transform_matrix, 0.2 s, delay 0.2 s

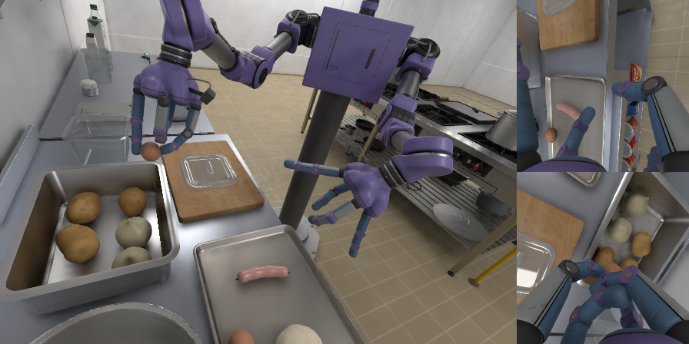R 825 -431 194, 31 -5 -95, 32 -93 16, 34, tips 0 -9 175, -14 0 154, -1 44 192, 25 0 113. L 764 -38 89, 7 -61 -79, -97 14 -19, 45, tips 0 33 179, 144 0 159, 0 -32 179, -144 0 159. Camera 1248 -158 510, -81 -8 -58, -23 96 18
right matrix: 0.893 0.324 0.313 0.825 0.357 -0.933 -0.053 -0.431 0.275 0.159 -0.948 0.194; gripper: 0.034; thumb: 0.000 -0.009 0.175; index: -0.014 0.000 0.154; middle: -0.001 0.044 0.192; ring: 0.025 0.000 0.113
left matrix: -0.224 -0.972 0.066 0.764 -0.782 0.139 -0.607 -0.038 0.581 -0.188 -0.792 0.089; gripper: 0.045; thumb: 0.000 0.033 0.179; index: 0.144 0.000 0.159; middle: 0.000 -0.032 0.179; ring: -0.144 0.000 0.159

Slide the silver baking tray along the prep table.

right matrix: 0.963 0.122 0.241 0.788 0.148 -0.984 -0.095 -0.522 0.226 0.127 -0.966 0.198; gripper: 0.019; thumb: 0.000 -0.004 0.172; index: -0.016 0.000 0.152; middle: -0.001 0.032 0.190; ring: 0.026 0.000 0.114
left matrix: -0.227 -0.972 0.067 0.767 -0.783 0.141 -0.606 -0.072 0.579 -0.190 -0.792 0.059; thumb: 0.000 0.032 0.178; index: 0.146 0.000 0.157; ring: -0.146 0.000 0.157
